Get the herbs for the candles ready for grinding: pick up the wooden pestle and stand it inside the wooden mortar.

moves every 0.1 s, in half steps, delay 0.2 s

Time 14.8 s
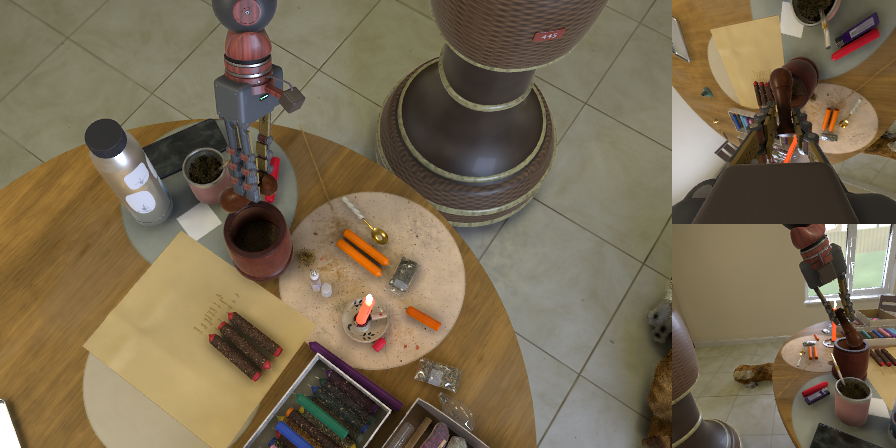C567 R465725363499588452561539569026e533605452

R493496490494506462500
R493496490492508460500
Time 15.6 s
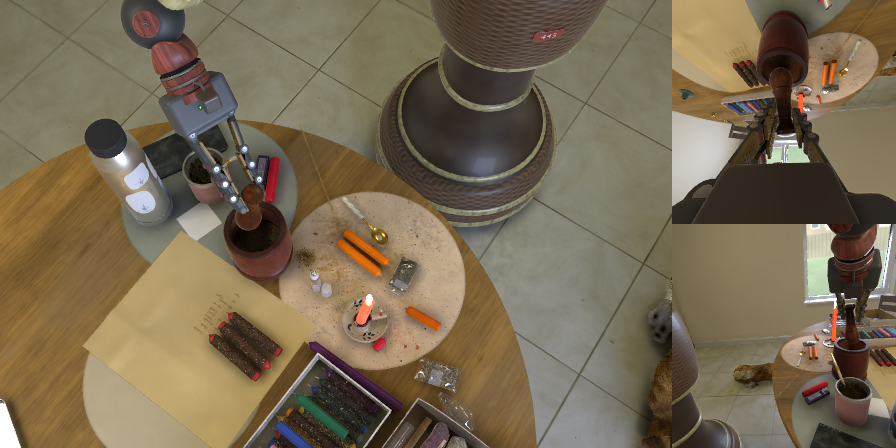C567 R462724358538572443580505560026e513624449

R500494500499502487500
R501494501
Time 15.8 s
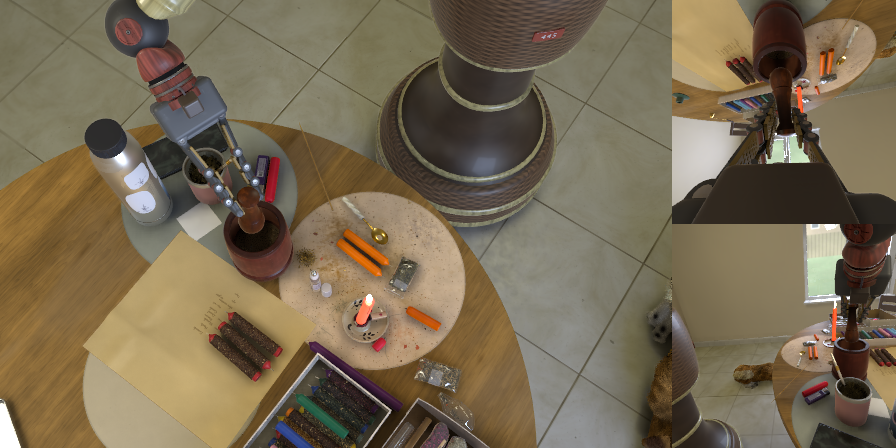C567 R461724357545567441581496558026e509630448

hold
hold
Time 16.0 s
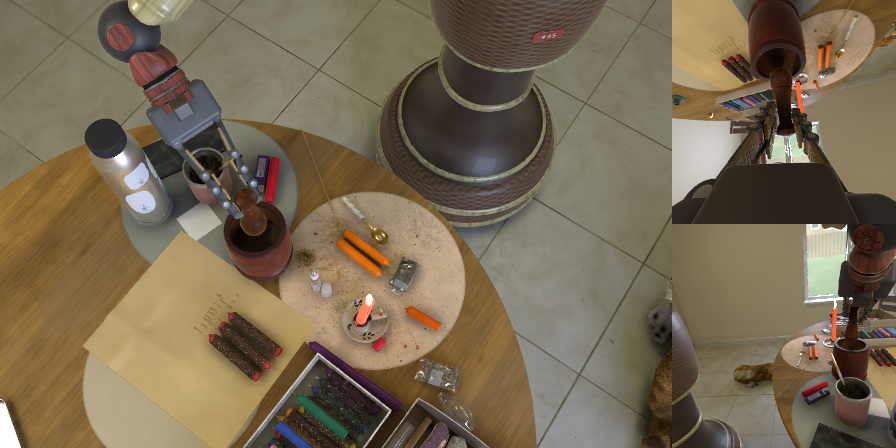C567 R460724356548564441581492558026e508633448

R503506503499500501500
R504516504
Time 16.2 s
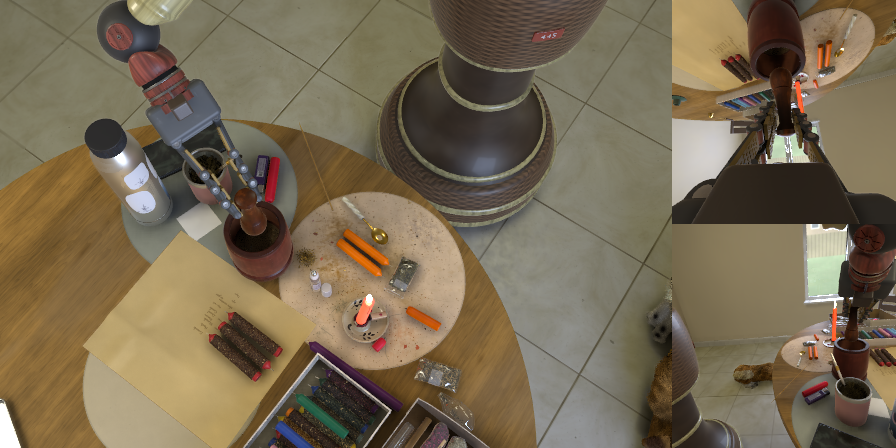C567 R461724356548564441581492557026e508633448

R507534504497498500500
R507546504
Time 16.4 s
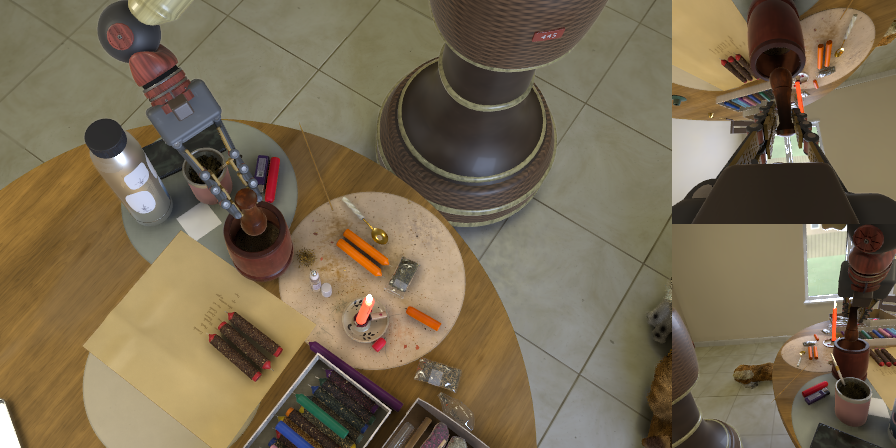C567 R461725356548564441581492558026e508633448

R506560503
R503560503499500501500
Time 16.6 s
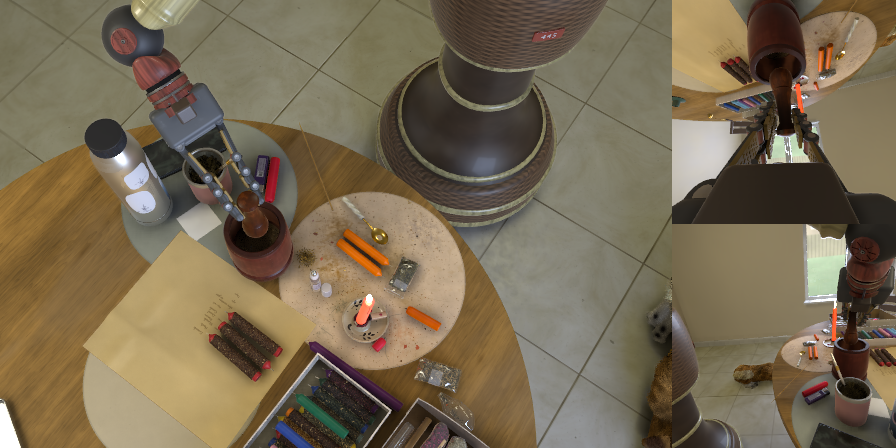C567 R461728356548564440581493558026e507635448

R503554503
R503540503
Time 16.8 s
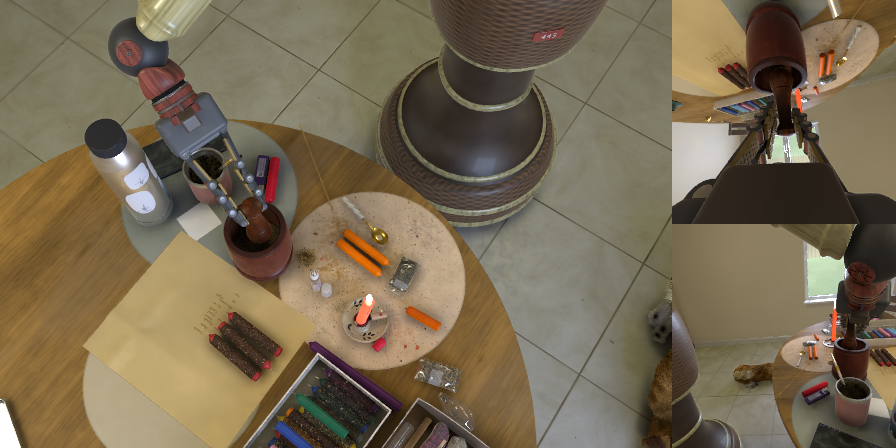C567 R461734356549564440581493558026e506639447

R503522503
R503510503499500501519
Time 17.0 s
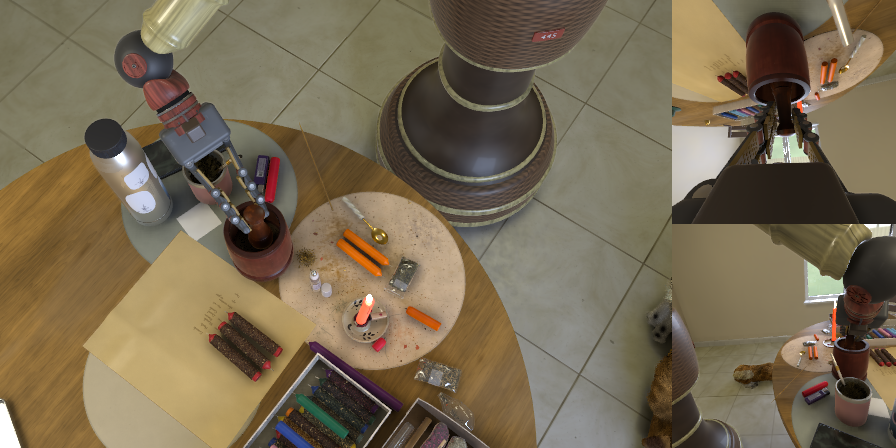C567 R462741357549563440581493559026e505644446

R503504503
hold
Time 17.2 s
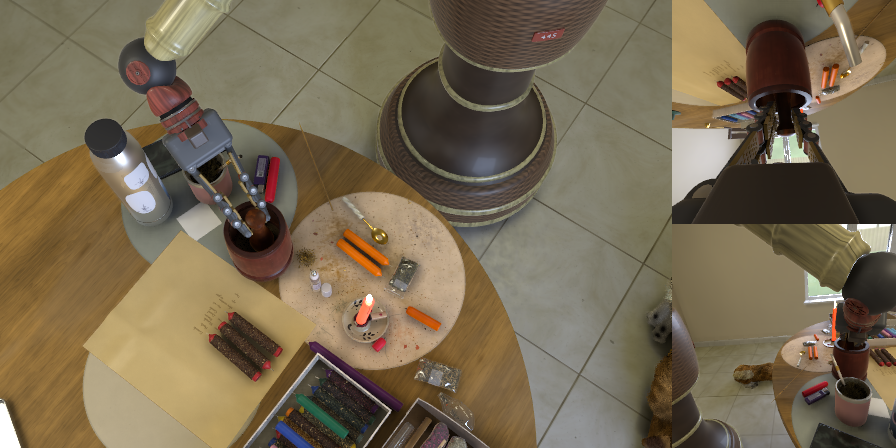C567 R462744356549563440581493559026e505646446

R501506501
R501504501
